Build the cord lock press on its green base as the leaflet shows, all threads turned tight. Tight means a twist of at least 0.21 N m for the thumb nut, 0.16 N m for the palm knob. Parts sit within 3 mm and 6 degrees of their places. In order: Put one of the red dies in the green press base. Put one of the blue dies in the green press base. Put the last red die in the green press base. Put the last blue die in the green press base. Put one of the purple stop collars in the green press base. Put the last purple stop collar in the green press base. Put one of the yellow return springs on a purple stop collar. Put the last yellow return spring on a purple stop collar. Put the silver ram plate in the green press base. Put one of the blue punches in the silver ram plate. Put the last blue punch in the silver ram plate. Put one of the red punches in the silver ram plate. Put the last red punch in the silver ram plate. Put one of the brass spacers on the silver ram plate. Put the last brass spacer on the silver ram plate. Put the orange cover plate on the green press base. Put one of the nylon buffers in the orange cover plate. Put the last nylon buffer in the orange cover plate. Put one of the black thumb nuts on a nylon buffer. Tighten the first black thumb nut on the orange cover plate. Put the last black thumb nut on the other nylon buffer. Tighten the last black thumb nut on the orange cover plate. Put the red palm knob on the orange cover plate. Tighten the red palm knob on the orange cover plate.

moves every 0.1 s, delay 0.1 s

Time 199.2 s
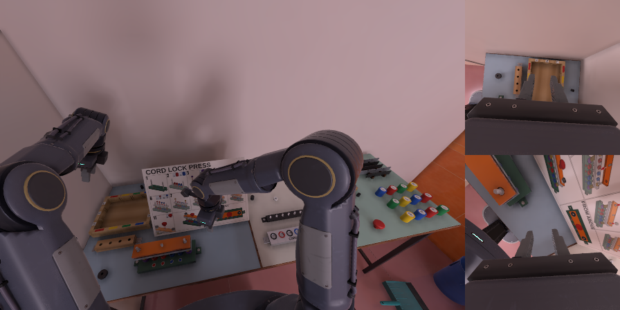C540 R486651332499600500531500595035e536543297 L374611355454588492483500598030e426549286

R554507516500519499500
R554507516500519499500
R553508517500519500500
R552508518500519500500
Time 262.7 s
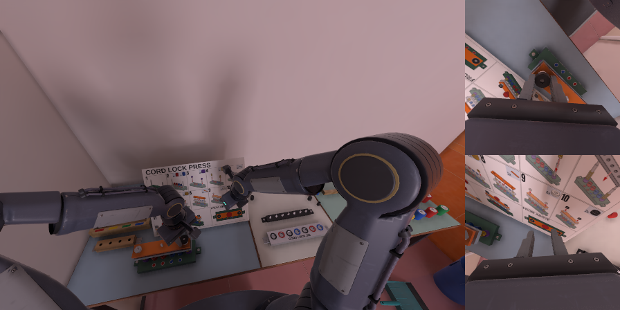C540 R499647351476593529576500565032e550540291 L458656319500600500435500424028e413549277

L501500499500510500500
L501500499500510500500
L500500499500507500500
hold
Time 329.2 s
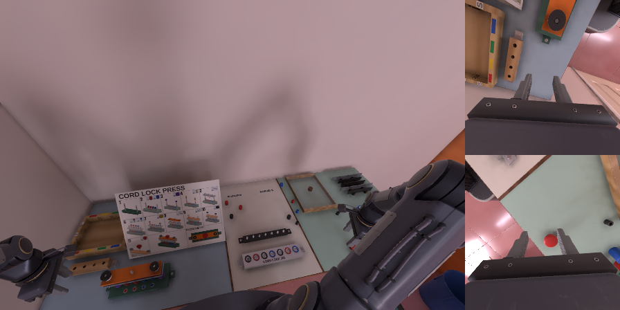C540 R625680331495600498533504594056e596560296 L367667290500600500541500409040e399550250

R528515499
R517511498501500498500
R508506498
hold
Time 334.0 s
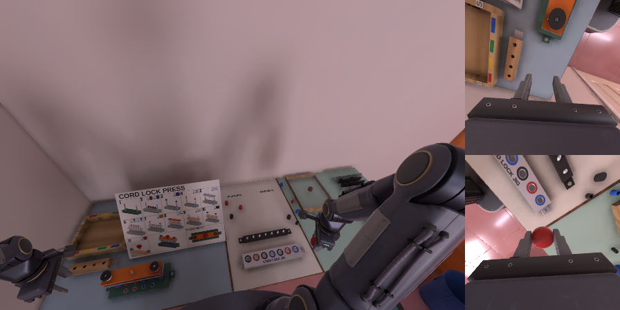C540 R581675323501600500533500594040e578546291 L367668290500600500541500409040e399550250

R442493491
R441493491
R442494492e474494504
R442494492
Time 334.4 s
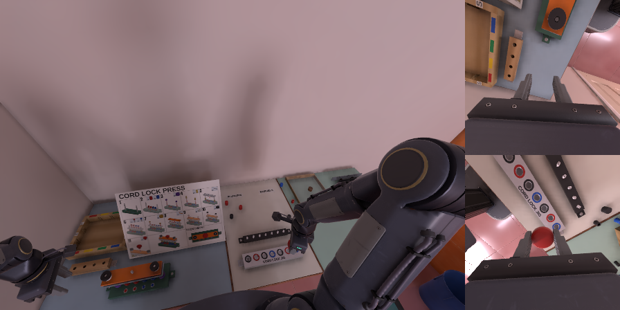C540 R557672320501600500533500594040e569543290 L367668290500600500541500409040e400550250

R441493491
R441493491
R442494491
R441494492
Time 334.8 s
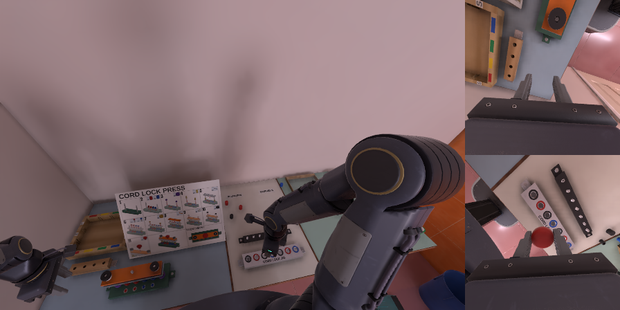C540 R532670317501600500533500594040e557541292 L367668290500600500541500409040e400550250

R441493492
R441493492
R441493491
R442493492
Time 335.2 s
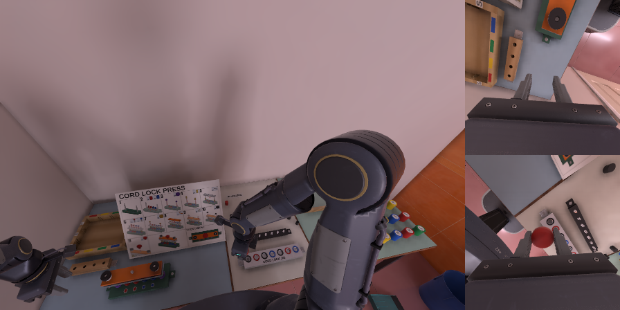C540 R508667314501600500533500594040e543541293 L367668290500600500541500409040e400550250

R441493492
R441493491
R442494491
R442493491
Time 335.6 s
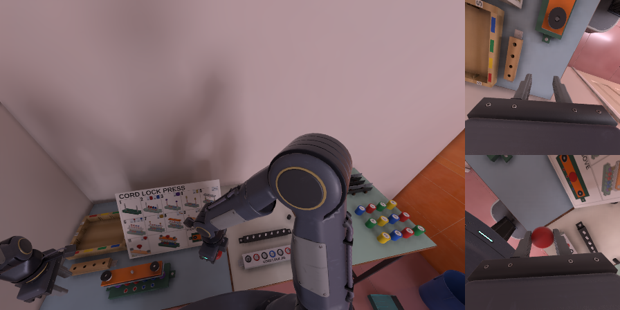C540 R484664310501600500534500594040e529543293 L367668290500600500541500409040e400550250

R444493492
R442493492e464512493
R443494492
R443493492
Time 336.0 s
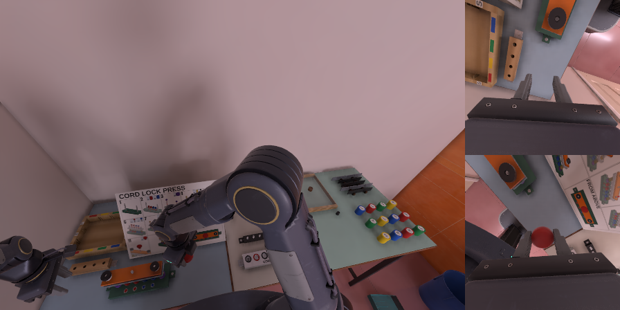C540 R459662307501600500534500594040e514547292 L367668290500600500541500409040e400550250

R443493492
R442493491
R442495491
R445496492
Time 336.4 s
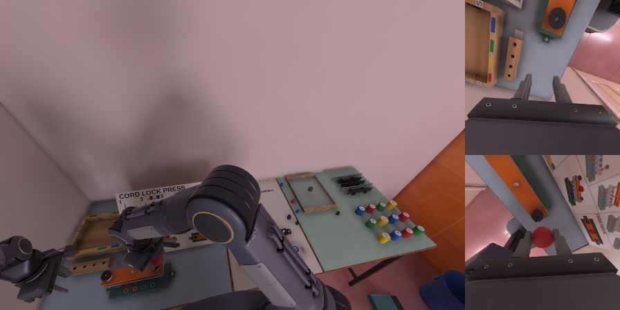C540 R435659304501600499534500594040e499555289 L368668290500600500541500409040e400550250

R450500493
R457503493
R471507495
R482508497
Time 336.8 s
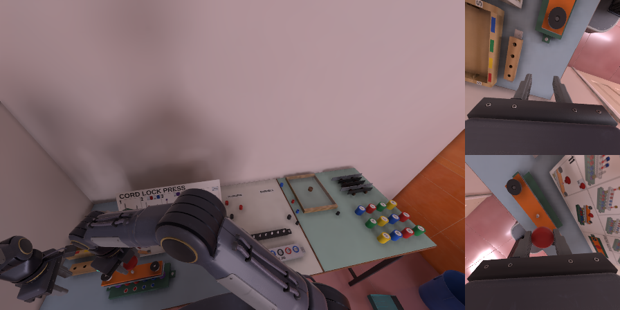C540 R416660301501600499534500594040e486567287 L368668290500600500541500409040e400550250

R492506499
hold
hold
hold
hold
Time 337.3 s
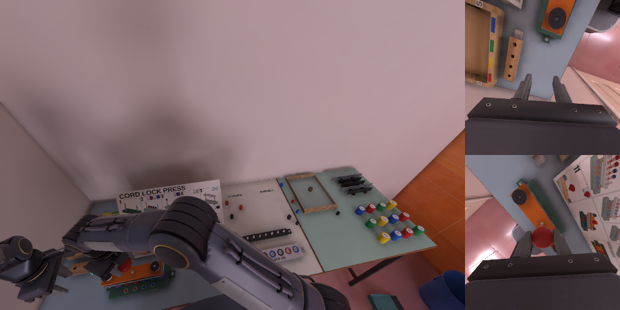C540 R412662301500600500534500594040e482572287 L368668290500600500541500409040e400550250

hold
R502499500
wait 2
R502499499
hold
R501501499
R501510498
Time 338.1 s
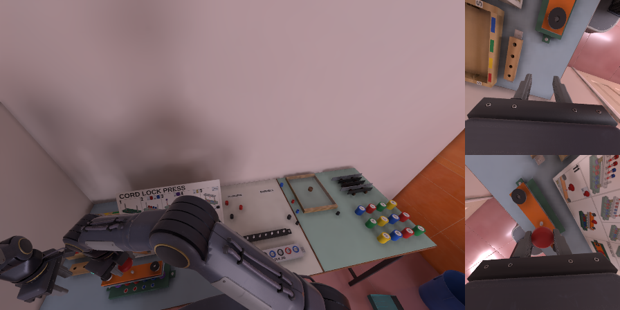C540 R412662301500600500534500594040e483571287 L368668290500600500541500409040e400550250

R501520498
R501522498
R501518499
R501513499
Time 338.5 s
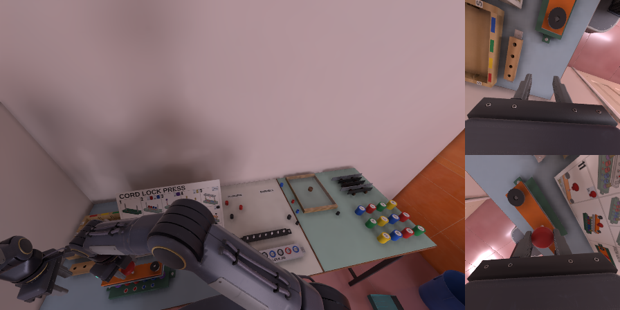C540 R412670301500600499534500594040e481574287 L368668290500600500541500409040e400550250

R501510499
R501505499
hold
hold
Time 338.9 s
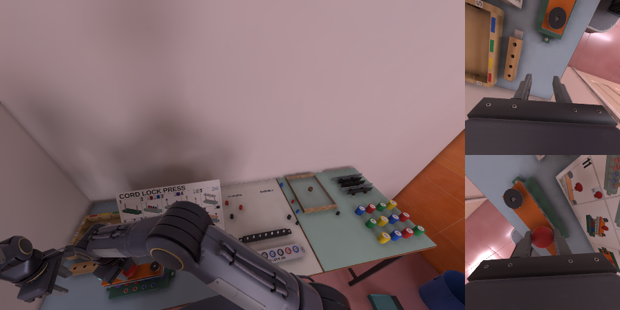C540 R412673301500600499534500594040e479576288 L368668290500600500541500409040e401550250

R502499499501511500500
R502499499501524500500
R501499499501537500500
R501499500500546500500
